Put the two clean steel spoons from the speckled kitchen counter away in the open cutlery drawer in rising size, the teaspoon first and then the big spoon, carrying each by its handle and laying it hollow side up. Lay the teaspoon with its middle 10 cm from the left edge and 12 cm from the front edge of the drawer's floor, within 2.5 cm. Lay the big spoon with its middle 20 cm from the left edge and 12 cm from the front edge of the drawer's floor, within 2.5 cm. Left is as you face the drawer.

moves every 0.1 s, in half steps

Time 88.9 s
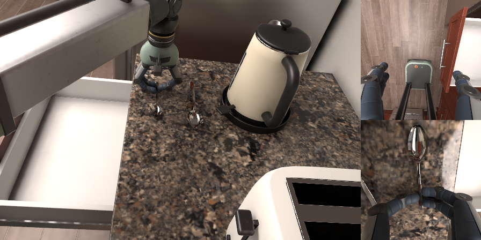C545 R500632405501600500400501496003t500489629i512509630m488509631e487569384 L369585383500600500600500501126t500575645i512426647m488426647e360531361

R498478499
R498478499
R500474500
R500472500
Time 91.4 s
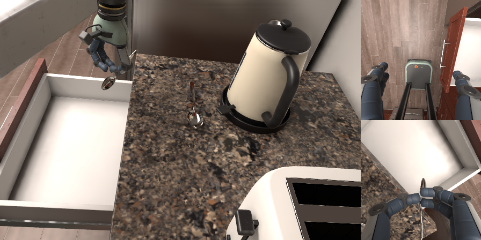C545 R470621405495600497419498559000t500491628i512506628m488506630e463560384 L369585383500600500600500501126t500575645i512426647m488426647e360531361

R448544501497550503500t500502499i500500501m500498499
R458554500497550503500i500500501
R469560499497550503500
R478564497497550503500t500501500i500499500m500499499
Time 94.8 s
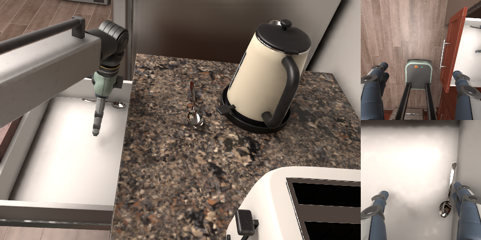C545 R462659408483598499493500600126t500424645i512574647m488573647e463593386 L369585383500600500600500501126t500575645i512426647m488426647e360531361

hold
R499506502
R499514502
R499518502
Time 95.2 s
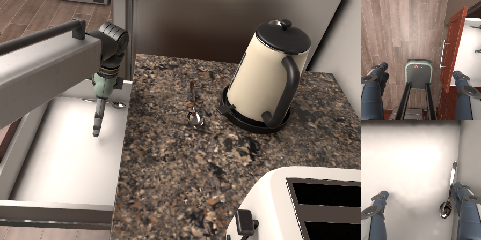C545 R462660408483598499493500600126t500424645i512574647m488573647e463594386 L369585383500600500600500501126t500575645i512426647m488426647e360531361

R500516500
hold
R499504496
R500500494
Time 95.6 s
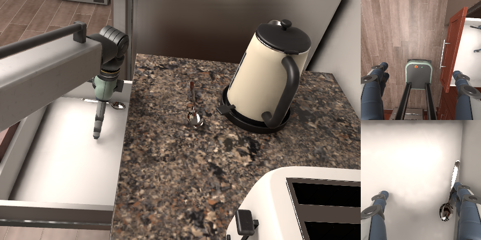C545 R462662408483598499493500600126t500424645i512574647m488574647e463596386 L369585383500600500600500501126t500575645i512426647m488426647e360531361

R499500489
R498500485
R498500480
R498498479
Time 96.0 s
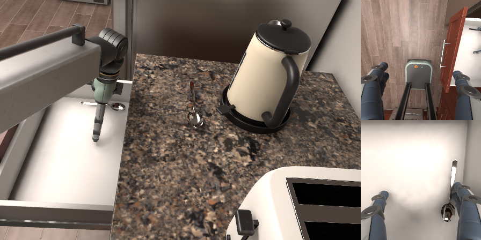C545 R462662406483598499493500600126t500424645i512574647m488574647e463596384 L369585383500600500600500501126t500575645i512426647m488426647e360531361

R498498479
R498498485
hold
hold
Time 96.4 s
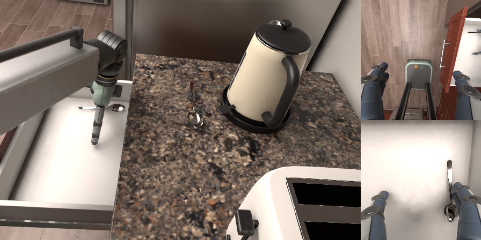C545 R462662403483598499493500600126t500424645i512574647m488574647e462596382 L369585383500600500600500501126t500575645i512426647m488426647e360531361

hold
R500498494
R500498485
R499498477
R500498473
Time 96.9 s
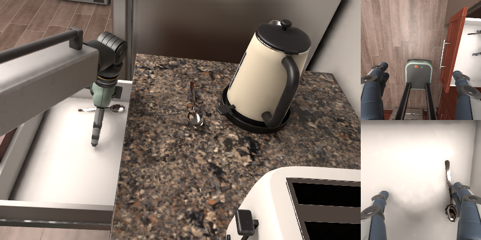C545 R462662402483598499493500600126t500424645i512574647m488574647e462596380 L369585383500600500600500501126t500575645i512426647m488426647e360531361

R499498470
R499498470
R500498473
R501498477
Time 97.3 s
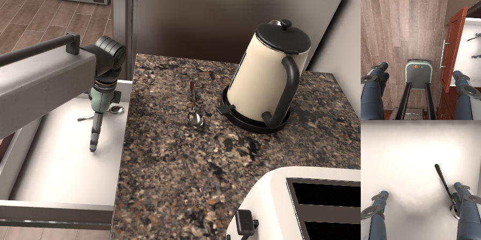C545 R462662397483598499493500600126t500424645i512574647m488574647e462596375 L369585383500600500600500501126t500575645i512426647m488426647e360531361

R499496489
R496494501
R493486510
R491476516
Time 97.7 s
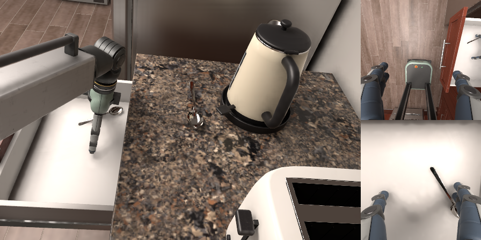C545 R461662396483598499493500600126t500424645i512574647m488574647e462596375 L369585383500600500600500501126t500575645i512426647m488426647e360531361

R487466521
R482462526
R483470520
hold
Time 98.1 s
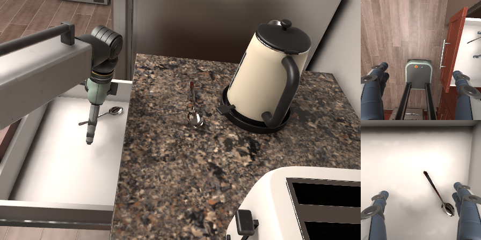C545 R459657400483598499493500600126t500424645i512574647m488574647e460591378 L369585383500600500600500501126t500575645i512426647m488426647e360531361

hold
R499496502502502501500
hold
R500498500
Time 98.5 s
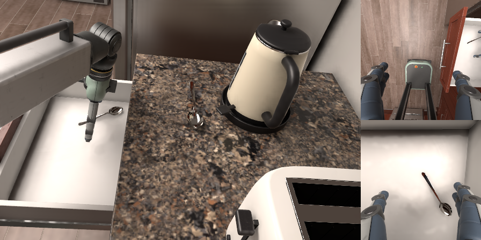C545 R459656400483598499494500600126t500424645i512574647m488574647e460591378 L369585383500600500600500501126t500575645i512426647m488426647e360531361

hold
R498500499501496498500t500512501i500488500m500488500
R497500501501492496500t500513501
R494500505501488496500t500512500i500490499m500490499
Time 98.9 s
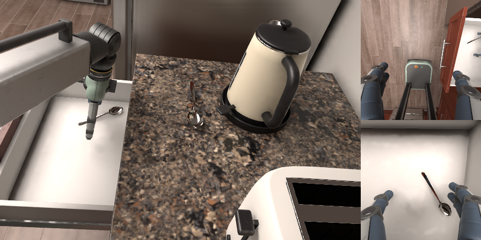C545 R459656400484599499492499600111t500435646i512563647m488563647e459591378 L369585383500600500600500501126t500575645i512426647m488426647e360531361

R493500508502482494500t500508499i500491499m500491499
R493500510502478492500t500506499i500489499m500490499
R493502510503474490500t500505500i500488500m500489500
R491502510503474490500t500506500i500488500m500488500
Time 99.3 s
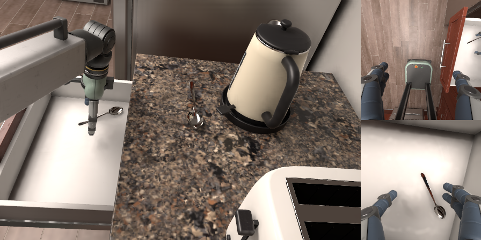C545 R458656402487599499481499598093t500442646i512553646m488553646e457591380 L369585383500600500600500501126t500575645i512426647m488426647e360531361

R491502510503472490500t500507500i500487495m500488495
R490502512501472490500t500508500i500488491m500488492
R490502512503472490500t500508500i500486485m500486485
R491502510503474490500t500509497i500489488m500488488
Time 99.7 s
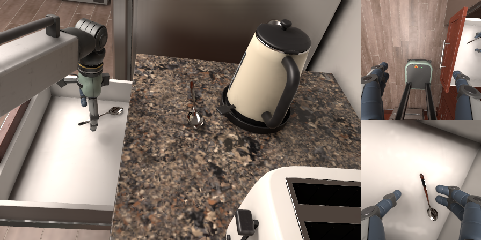C545 R456657404493600499464499593065t500452646i512533635m488533635e453591381 L369585383500600500600500501126t500575645i512426647m488426647e360531361

R491502510503474490500t500509493i500490493m500490492
R491502508503476490500t500509490i500490498m500491497
R493502508502478492500t500513486i500489499m500489499
R494500506502482494500t500511490i500495500m500495500
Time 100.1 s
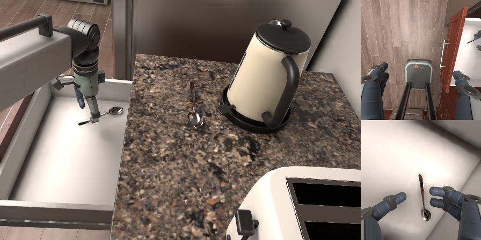C545 R455658405498600500453499588042t500464635i512523631m488524630e449591382 L369585383500600500600500501126t500575645i512426647m488426647e360531361

R496500505501488496500t500509494i500495500m500495500
R497500503501492496500t500506498m500497500
R497500501501494498500t500505500
Rt500509500
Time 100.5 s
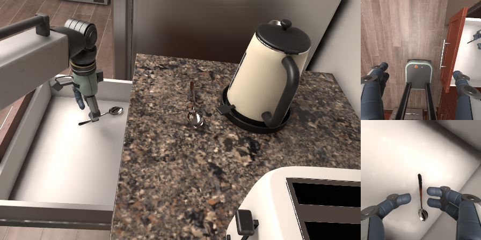C545 R455658406500600500448500585028t500474629i512519631m488519630e448592382 L369585383500600500600500501126t500575645i512426647m488426647e360531361

Rt500506499i500498499m500498499
Rt500504500i500499500m500499500
Rt500502499i500497499m500497499
Rt500506497i500494498m500494498
Rt500501500i500501500m500501500
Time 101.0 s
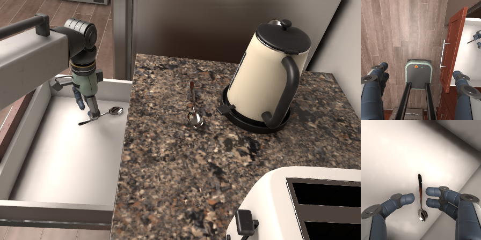C545 R455658406500600500447500585017t500481628i512515630m488515629e447592382 L369585383500600500600500501126t500575645i512426647m488426647e360531361

R500500500503500499500m500503501
R500512500509500497500t500498502
R498526499518500495500i500502501m500502501
R498538499523500494500
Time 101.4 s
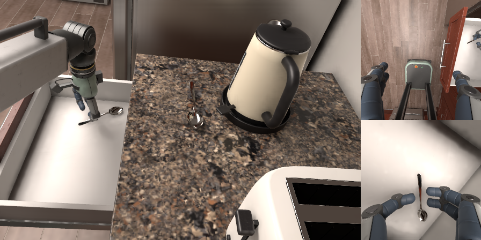C545 R455660406501600504447497585019t500481629i512518630m488518630e447593380 L369585383500600500600500501126t500575645i512426647m488426647e360531361

R498544499523500494500
R500540500
R500532500
R500518500
